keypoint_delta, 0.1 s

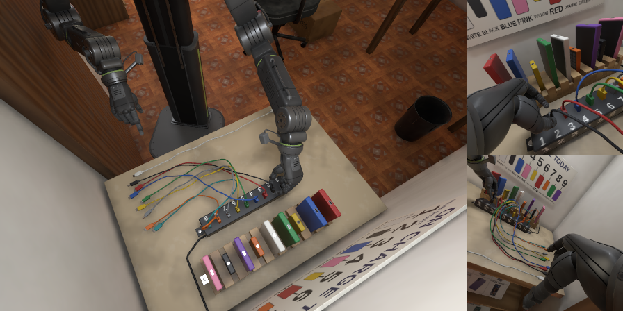R -265 618 401, 21 96 -21, 25 -26 -93, 60, tips 13 -11 103, 13 88 104, 5 36 63, -9 33 56, -18 33 50. L 124 680 223, -38 90 -20, -48 0 88, 11, tips 13 -23 105, 13 -56 105, 5 -37 62, -8 -34 55, -18 -33 50. Base. Camera 759, 1 90 43, 100 -1 0

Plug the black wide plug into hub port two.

R500500500499501504501499496t500500500i500501500m501500500r500500500l500500500 L496500502503502496499501504t500496500i500504500m500500500r500500499l500500501 B500500500
